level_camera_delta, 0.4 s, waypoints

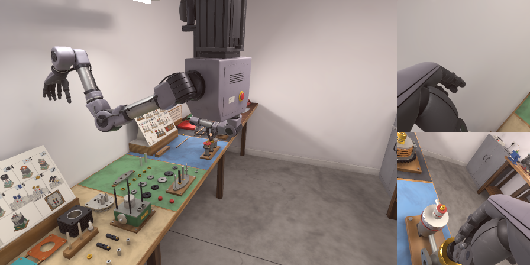R 95 665 1707, -1 100 0, 94 1 34, 7, tips 14 33 124, 21 55 126, 5 54 124, -12 42 57, -28 39 51. L -636 247 1120, 0 100 0, 80 0 -60, 96, tips 15 12 123, 26 -105 124, 5 -106 125, -16 -106 122, -40 -102 103. Base. Camera 1618, 0 35 94, 100 0 0

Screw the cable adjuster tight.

R499500498499506500502t500499500i500501500m500501500r500499501l500500500 L500500500 B500500500
